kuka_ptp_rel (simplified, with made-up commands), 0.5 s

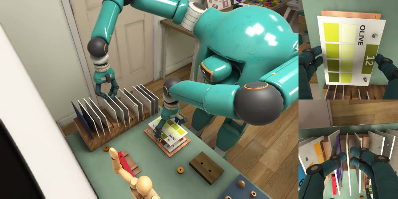R joints 113 73 -111 98 -73 66 41, 492 -297 922, 0 0 -100, -100 1 0, 5, tips 0 -12 145, 12 11 146, -12 11 146. L joints 106 26 -100 105 -92 63 101, 350 -42 824, 0 -1 -100, 100 0 0, 101, tips 0 62 145, 12 -57 146, -12 -57 146. Torso joints 463. Base. Camera 728 307 1472, -45 -58 -68, -78 62 -1

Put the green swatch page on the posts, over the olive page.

R: PTP_REL {A1 0.03, A2 0.04, A3 -0.01, A4 0.07, A5 -0.02, A6 -0.01, A7 0.03}
R: GRIP(0.0)
R: SET_thumb({thumb_x 0.0, thumb_y 14.0, thumb_z -6.7})
R: SET_index({index_x 0.0, index_y -10.3, index_z -4.5})
R: SET_middle({middle_x 0.0, middle_y -9.4, middle_z -4.5})
L: PTP_REL {A1 -3.59, A2 -2.40, A3 -2.36, A4 -3.04, A5 -3.68, A6 -2.05, A7 0.17}
L: GRIP(86.6)
